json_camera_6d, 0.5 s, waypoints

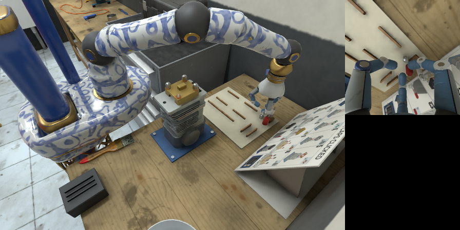R 370 -27 770, 4 68 74, 75 47 -47, 25, tips 0 -20 132, 18 10 132, -18 10 133. Base. Camera 622, -4 -68 -73
{"arm": {"position": [0.370, -0.027, 0.770], "rotation": [0.662, -0.571, 0.487, 0.749, 0.467, -0.471], "gripper": 0.025, "thumb": [0.000, -0.020, 0.132], "index": [0.018, 0.010, 0.132], "middle": [-0.018, 0.010, 0.133]}, "base": [0.000, 0.000, 0.000]}

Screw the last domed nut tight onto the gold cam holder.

{"arm": {"position": [0.371, 0.005, 0.804], "rotation": [0.655, -0.574, 0.491, 0.755, 0.462, -0.466], "gripper": 0.026, "thumb": [0.000, -0.021, 0.132], "index": [0.019, 0.011, 0.132], "middle": [-0.018, 0.010, 0.132]}, "base": [0.000, 0.000, 0.000]}
